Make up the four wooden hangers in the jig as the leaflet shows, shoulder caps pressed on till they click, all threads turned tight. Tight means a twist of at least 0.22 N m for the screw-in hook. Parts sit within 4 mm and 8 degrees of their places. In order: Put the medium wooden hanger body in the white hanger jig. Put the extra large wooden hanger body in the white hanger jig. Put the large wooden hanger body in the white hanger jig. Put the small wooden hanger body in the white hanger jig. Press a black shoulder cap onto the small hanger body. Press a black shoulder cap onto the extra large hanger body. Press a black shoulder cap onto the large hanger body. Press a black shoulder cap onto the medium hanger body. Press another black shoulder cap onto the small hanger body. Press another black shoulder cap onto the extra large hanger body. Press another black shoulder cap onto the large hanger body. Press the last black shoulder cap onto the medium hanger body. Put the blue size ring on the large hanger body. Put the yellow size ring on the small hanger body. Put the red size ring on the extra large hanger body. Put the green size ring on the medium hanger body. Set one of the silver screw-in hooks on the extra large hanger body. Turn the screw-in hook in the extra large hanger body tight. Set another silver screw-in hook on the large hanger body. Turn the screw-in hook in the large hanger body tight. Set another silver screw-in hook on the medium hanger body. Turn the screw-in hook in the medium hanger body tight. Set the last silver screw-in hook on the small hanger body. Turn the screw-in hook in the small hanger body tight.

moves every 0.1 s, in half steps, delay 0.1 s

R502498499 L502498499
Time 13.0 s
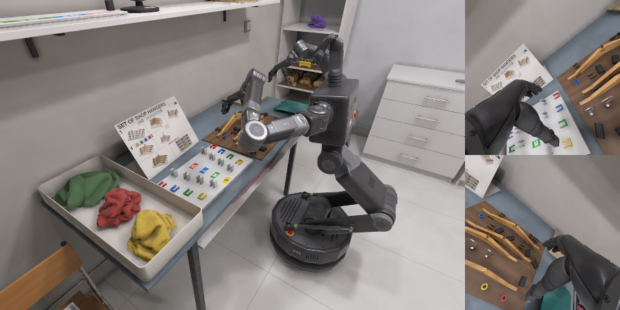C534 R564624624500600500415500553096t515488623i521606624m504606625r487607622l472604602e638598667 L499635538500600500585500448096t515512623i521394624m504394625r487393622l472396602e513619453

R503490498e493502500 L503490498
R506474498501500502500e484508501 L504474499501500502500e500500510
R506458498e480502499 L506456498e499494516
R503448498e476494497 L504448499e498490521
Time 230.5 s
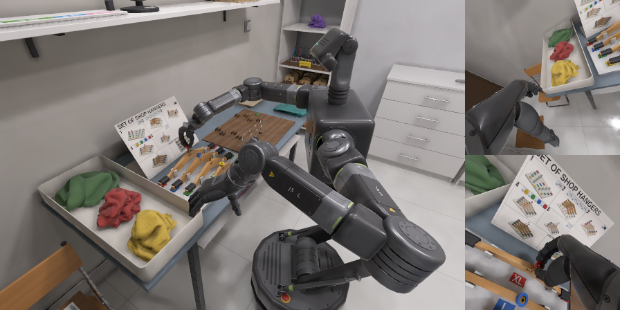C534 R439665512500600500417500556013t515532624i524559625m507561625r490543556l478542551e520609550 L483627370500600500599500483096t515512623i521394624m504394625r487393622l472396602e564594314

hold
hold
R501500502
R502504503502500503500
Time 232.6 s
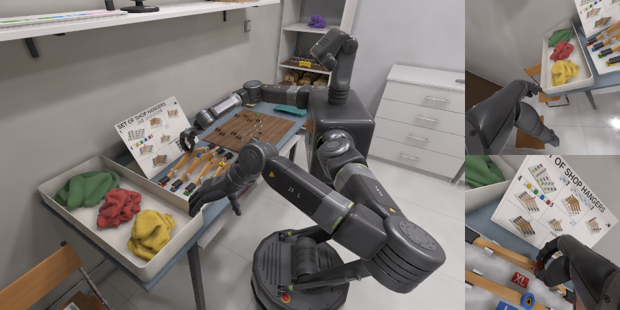C534 R439672512498600502417497556014t516531624i524560625m507561625r490543556l478542551e520612550 L483627370500600500599500483096t515512623i521394624m504394625r487393622l472396602e564594314

Rt500499500i500502500m500502500
Rt500498500i500503500m500502500
Rt500494500i500508500m500506500r500498502l500499501
Rm500506500r500499504l500499503
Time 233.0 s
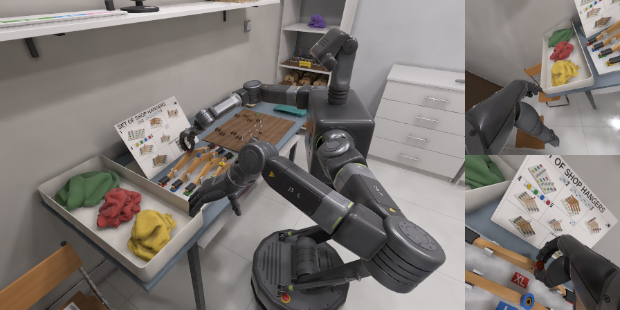C534 R439672512498600502417497556019t515529624i524562625m507563625r490543556l478542551e520612550 L483627370500600500599500483096t515512623i521394624m504394625r487393622l472396602e564594314

Rr500499503l501497504
R502494503i500502500m500502500r500499507l501499505
R503478505t500498500i500502500m500502500r500499505
R507464510r500499505l500500503
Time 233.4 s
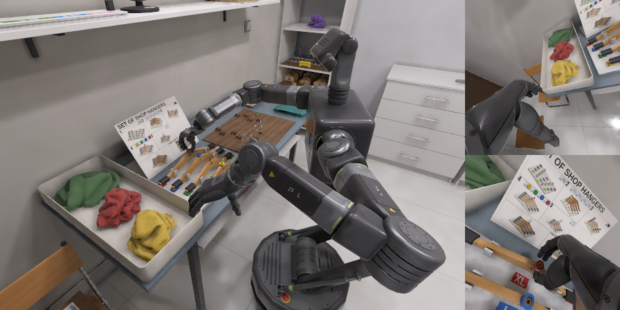C534 R439671512498600502417497556031t515524624i524569625m507569625r490541561l479539555e521612550 L483627370500600500599500483096t515512623i521394624m504394625r487393622l472396602e564594314

R525474536498504501500r500500502
R547496567500506500500l500500502e543490558
R559508588500508500500e557494568
R561508592499510498500e563498566
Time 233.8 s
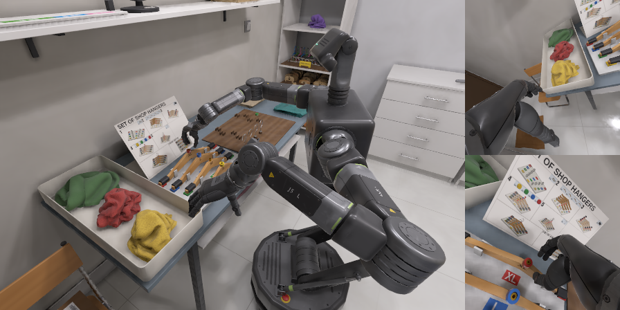C534 R444667519497600502418496558034t515522624i524571625m507571625r490540566l478539559e525610557 L483627369500600500599500483096t515512623i521394624m504394625r487393622l472396602e564595314

R561508592499510498500e568500563
R560510590499508498500e569498557
R558508591500508500500
R558508591500508500500
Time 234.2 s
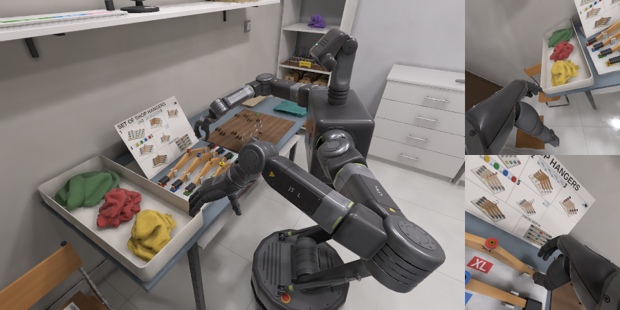C534 R457669539498600502422497563034t515522624i524571625m507571625r490540566l478539559e539609570 L483627370500600500599500483096t515512623i521394624m504394625r487393622l472396602e564595314

R561508592499510498500
R560508590499510498500
R561508592500510500500
R558508591500508500500e578490529
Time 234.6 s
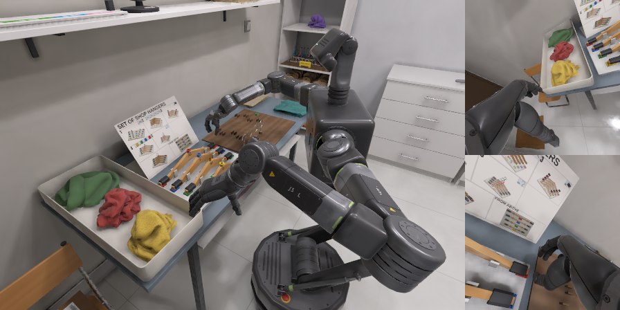C534 R471672560498600502427498569034t515522624i524571625m507571625r490540566l478539559e560610582 L483627370500600500599500483096t515512623i521394624m504394625r487393622l472396602e564595314

R558508591499508498500
R558508591499508498500
R560510590500510500500
R560508590500510500500
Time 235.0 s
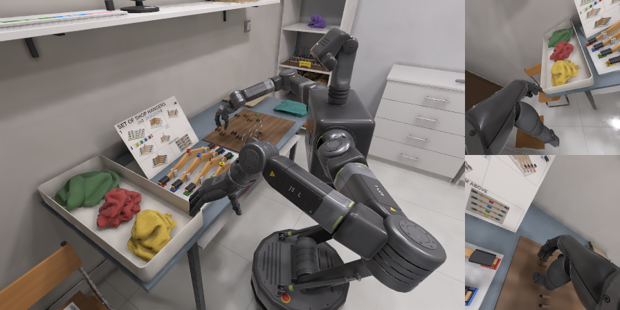C534 R481673577499600501431498572034t515522624i524571625m507571625r490540566l478539559e572608585 L483627370500600500599500483096t515512623i521394624m504394625r487393622l472396602e564594314

R560508590500508500500
R558508591500508500500
R558510591500510500500
R558508591499510498500
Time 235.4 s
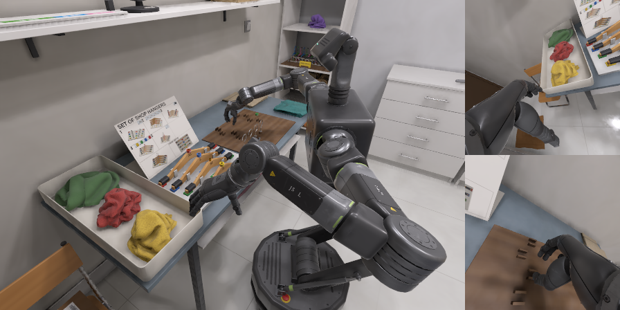C534 R494675596499600501436498577034t515522624i524571625m507571625r490540566l478539559e587607587 L483627370500600500599500483096t515512623i521394624m504394625r487393622l472396602e564594314

R559508593499510498500
R558508591500510500500
R557508589500508500500
R559508588502508499500
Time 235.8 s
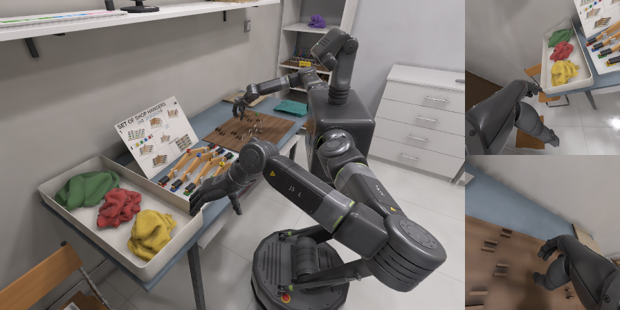C534 R506677615499600500441499581034t515522624i524571625m507571625r490540566l478539559e596605586 L483627370500600500599500483096t515512623i521394624m504394625r487393622l472396602e564594314

R558508591502510499500
R558508591500510500500
R557508589500508500500
R560508590500510500500
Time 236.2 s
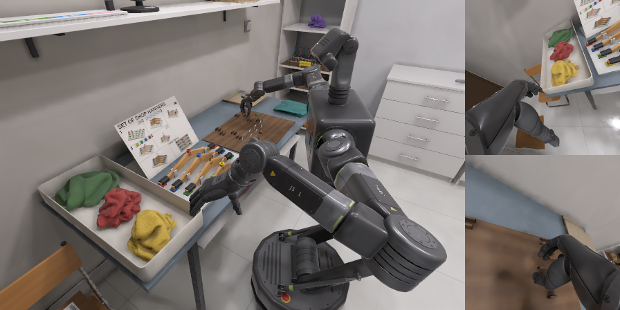C534 R519680634499600500447500585034t515522624i524571625m507571625r490540566l478539559e601604586 L483627370500600500599500483096t515512623i521394624m504394625r487393622l472396602e564594314

R560508590500510500500
R556506588500508500500
R550506580502508499500
R541504566502508499500
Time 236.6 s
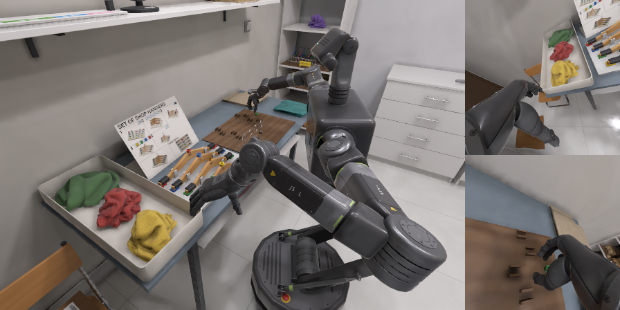C534 R531682653499600499452500588034t515522624i524571625m507571625r490540566l478539559e601605586 L483627370500600500599500483096t515512623i521394624m504394625r487393622l472396602e564594314

R529504548
R521502534502504499500
R510500518
R503498505
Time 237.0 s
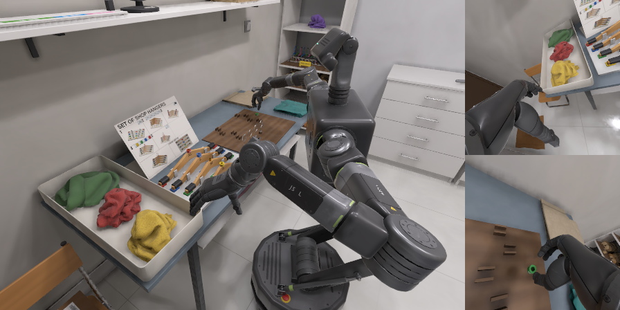C534 R538683664500600500456500590034t515522624i524571625m507571625r490540566l478539559e597606586 L483627370500600500599500483096t515512623i521394624m504394625r487393622l472396602e564594314

hold
hold
hold
hold
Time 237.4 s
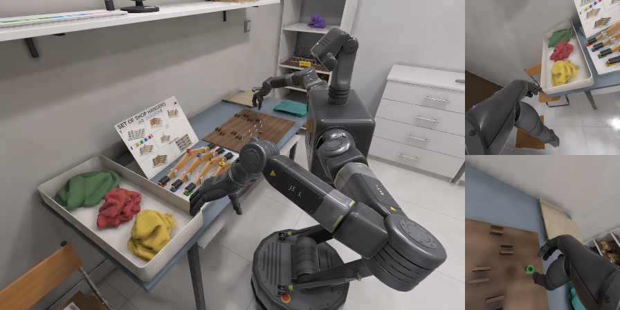C534 R539683665500600500456500590034t515522624i524571625m507571625r490540566l478539559e596607586 L483627370500600500599500483096t515512623i521394624m504394625r487393622l472396602e564594314

R495498496
hold
hold
hold
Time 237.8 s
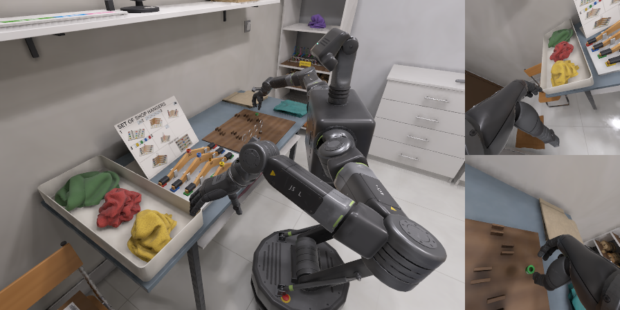C534 R538683664500600500456500590034t515522624i524571625m507571625r490540566l478539559e596607586 L483627370500600500599500483096t515512623i521394624m504394625r487393622l472396602e564594314

R499518496
R499540496
R501550497
R499548498t500502500i500498500m500498500
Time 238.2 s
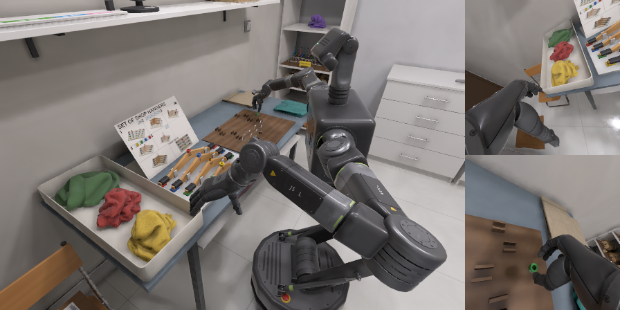C534 R539688664500600500456500590034t515522624i524571625m507571625r490540566l478539559e595608586 L483627370500600500599500483096t515512623i521394624m504394625r487393622l472396602e564594314

R499532498500500500500t500505500i500496500m500495500
R499516498
R499504498t500504500i500496500m500495500
Rt500504500i500496500m500495500
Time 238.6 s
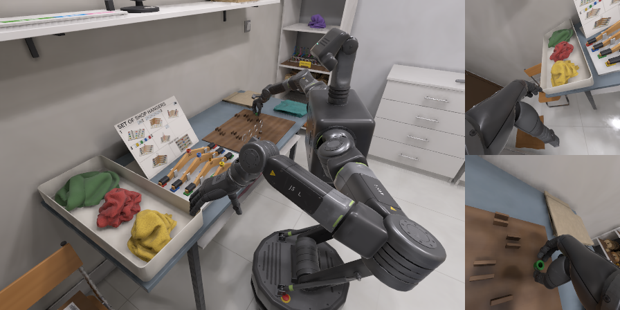C534 R539695664500600500456500590024t515527624i524567625m507566625r490540566l478539559e591611587 L483627370500600500599500483096t515512623i521394624m504394625r487393622l472396602e564594314

Ri500496500m500495500
Rt500504500i500496500m500495500
Rt500504500i500496500m500495500
Rt500499500i500496500m500501500
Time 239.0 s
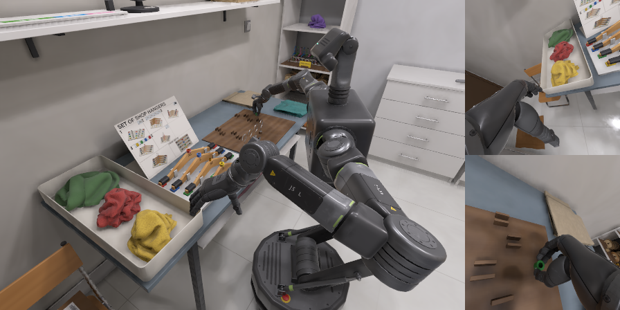C534 R539695664500600500456500590017t515530624i524562625m507561626r490540566l478539559e591611587 L483627370500600500599500483096t515512623i521394624m504394625r487393622l472396602e564594314

Ri500496500
Ri500496500
Ri500495500
Rt500503500i500499500m500499500
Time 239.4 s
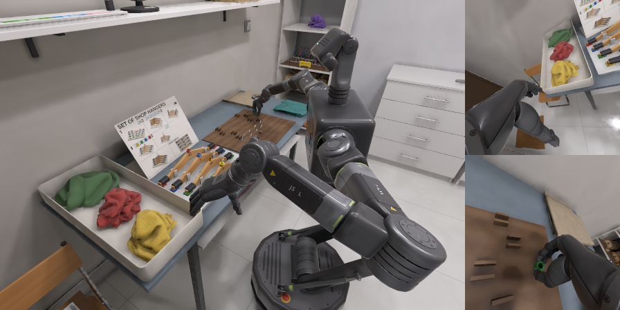C534 R539695664500600500456500590018t515528625i524558625m507563625r490540566l478539559e591611587 L483627370500600500599500483096t515512623i521394624m504394625r487393622l472396602e564594314

Rt500509498i499498499m499496499r500500499l501500499
Rt501512497i499498498m499495498r500500497l501500497
Rt501510497i499496498
Rt501510497i499494498m500495498r500500497l501500497
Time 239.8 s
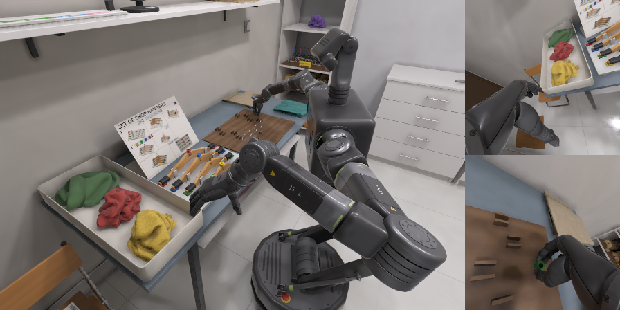C534 R539695664500600500456500590014t515531624i524558625m506561625r490540564l479539557e591611587 L483627370500600500599500483096t515512623i521394624m504394625r487393622l472396602e564594314

Rt501511497i499493498m500494498r500500497l501500498
Rt501512497l500500498
R499494498t501513497r500500497l500500498
R499476498m500494497l500500498
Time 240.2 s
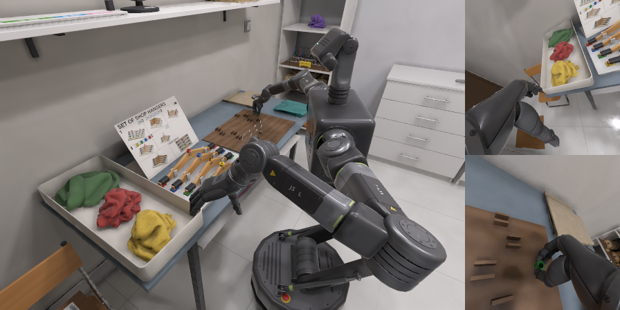C534 R539695664500600500456500590013t515531624i524557625m506561625r490540561l479540555e591611587 L483627370500600500599500483096t515512623i521394624m504394625r487393622l472396602e564594314

R496456491r500501497l500501498
R483450461
R469456427
R460464406t501514495i498493497m500493497r500501498l500501499
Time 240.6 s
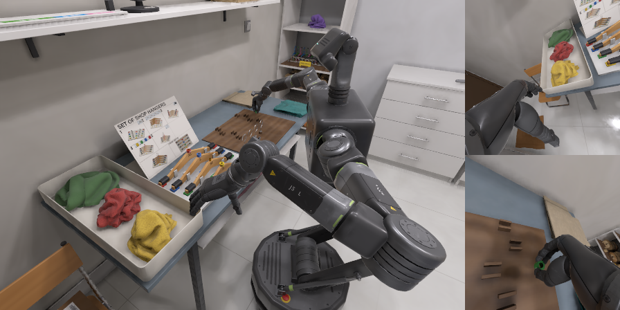C534 R536686656500600500456500590013t515531624i524557625m506561625r490541558l479541552e599605586 L483627370500600500599500483096t515512623i521394624m504394625r487393622l472396602e564594314

R458472400t501516495i498492497m500492497
R456480397t502518494i498491497m499491497r500501499l500501499
R453484394t502519494r499502499
R454486395m499491496
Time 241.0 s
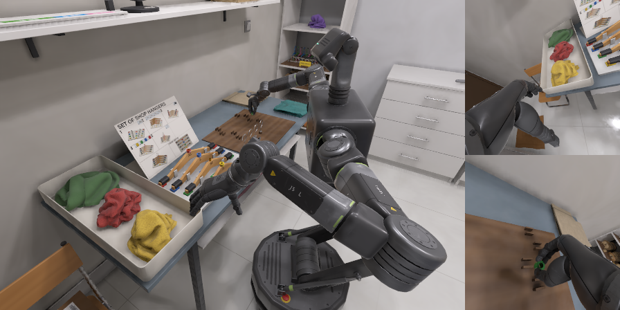C534 R528682638500600501456499590013t515531624i524557625m506561625r490542556l478542551e605603585 L483627370500600500599500483096t515512623i521394624m504394625r487393622l472396602e564594314

R454486395i498490496
R454486395
R454488395
R454488395
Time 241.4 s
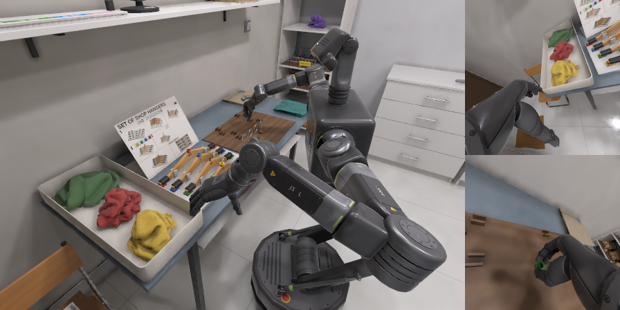C534 R519679616500600501456499590012t515532624i524557625m506561625r490543556l478542551e604602585 L483627370500600500599500483096t515512623i521394624m504394625r487393622l472396602e564594314

R456488397
R454486395
R456486397
R454486395
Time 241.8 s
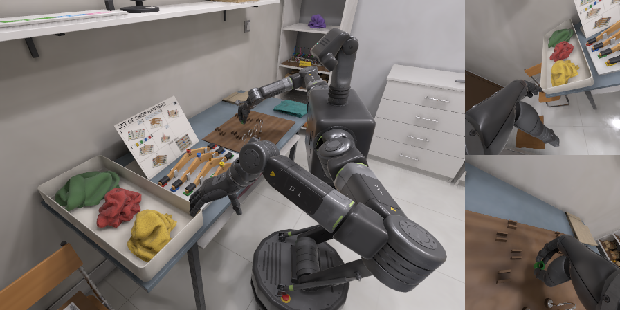C534 R510676595500600501456499590012t515532624i524557625m506560625r490543556l478542551e597605586 L483627370500600500599500483096t515512623i521394624m504394625r487393622l472396602e564594314

R456488397e431514502
R456488397
R457484399
R457488396t501512496i498493497m500494497
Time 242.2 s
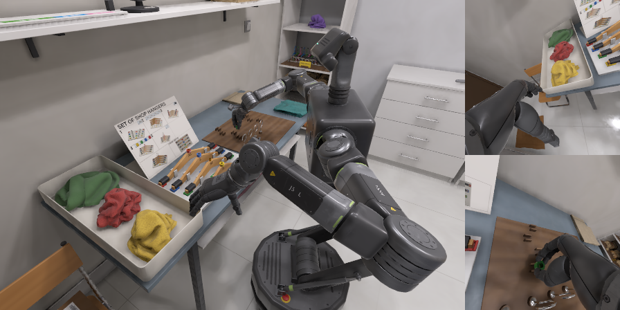C534 R501673573500600500456499590012t515532624i524557625m506560625r490543556l478542551e583609586 L483627370500600500599500483096t515512623i521394624m504394625r487393622l472396602e564594314

R457488396t501514495m500493497
R456486397t501513496m501494498e401516473
R456486397t501515495m500494497e397512464
R456486397t501514496e400512457
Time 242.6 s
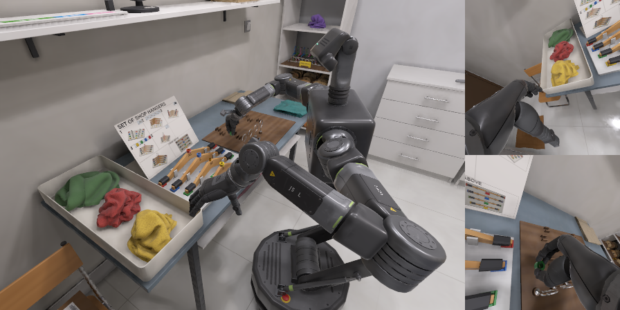C534 R492671551500600500456500590013t515531624i524557625m506561625r490543556l478542551e564613582 L483627370500600500599500483096t515512623i521394624m504394625r487393622l472396602e564594314

R457486396t501513496i499494498m500494497e401512449
R458486398t501514496i499493498e404510442
R457488396498498501500t501513496m500494498e407498436
R457486396t501515495i498492497m499493497e409476429
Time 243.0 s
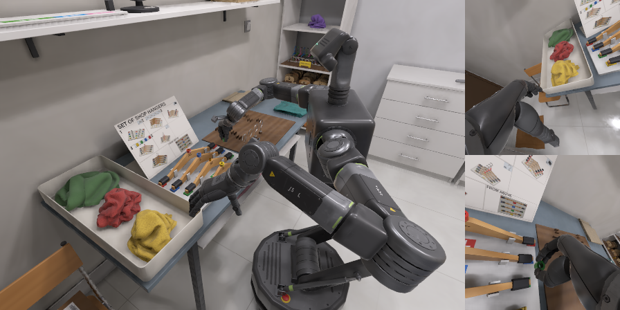C534 R483668529500600500456500590013t515531624i524557625m507561625r490543556l478542551e543615572 L483627370500600500599500483096t515512623i521394624m504394625r487393622l472396602e564594314

R457486396t502517495i498491497m499492497e411454421
R458486398t502519494i498490496m500491496e415440413
R458486400499500498500e425436409
R463486411e440440410
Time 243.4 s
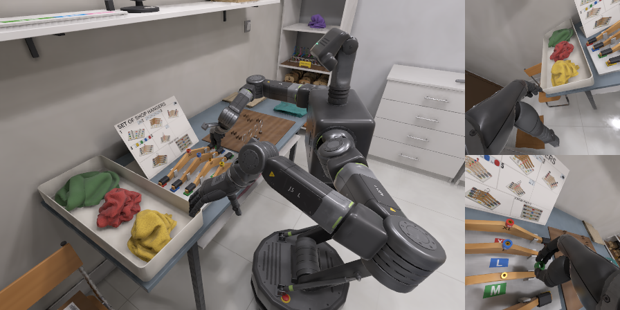C534 R474665508500600500455500590012t515532624i524557625m506561625r490543556l478542551e524607556 L483627370500600500599500483096t515512623i521394624m504394625r487393622l472396602e564594314

R469488424e457452423
R480498450e474476448
R490508475e486500473
R497506492t502516495i498493497m499492497e495502489
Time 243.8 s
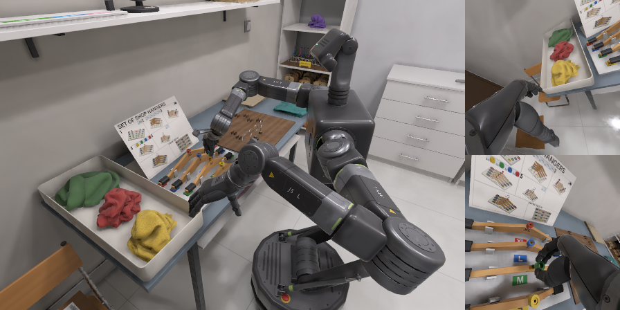C534 R468664493500600500456500590012t515531624i524556625m507561625r490543556l478542551e514598540 L483627369500600500599500483096t515512623i521394624m504394625r487393622l472396602e564595314

Rt502513497i498494498m499494498
hold
Rt502513496
hold
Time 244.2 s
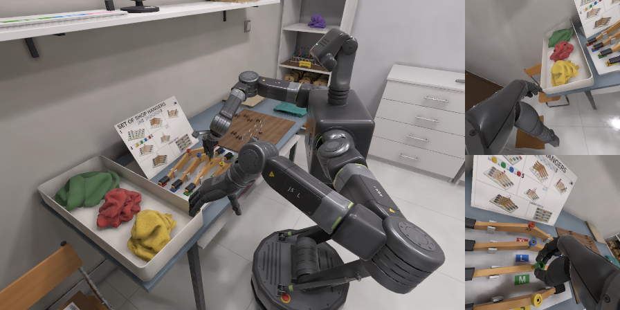C534 R468665493500600500456500590013t515531624i524557625m506561625r490543556l478542551e514598538 L483627370500600500599500483096t515512623i521394624m504394625r487393622l472396602e564595314

hold
hold
R503500505
hold
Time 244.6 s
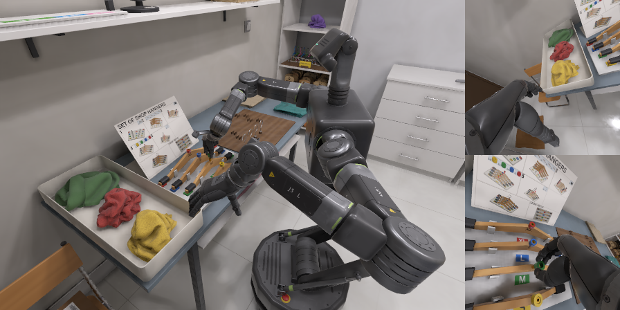C534 R468665493500600500455500590013t515531624i524558625m506561625r490543556l478542551e514598538 L483627370500600500599500483096t515512623i521394624m504394625r487393622l472396602e564595314

hold
hold
R501500502501500502500
R499504503
R499508503504500502500
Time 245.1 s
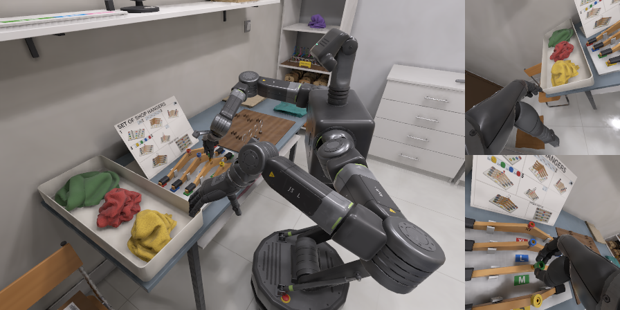C534 R468666493500600500455500590013t515531624i524558625m506561625r490543556l478542551e514599539 L483627370500600500599500483096t515512623i521394624m504394625r487393622l472396602e564595314

R499510503504500502500
R501510502504500502500
R499510503
R499508503
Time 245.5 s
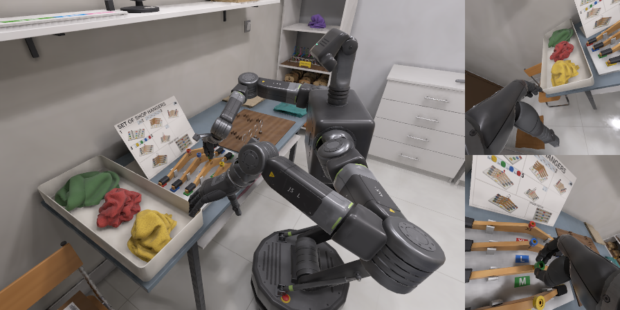C534 R467668493499600503455497589013t515531624i524558625m506561625r490543556l478542551e513600538 L483627370500600500599500483096t515512623i521394624m504394625r487393622l472396602e564595314

R501508502
R503508501
R501510502
R501510502
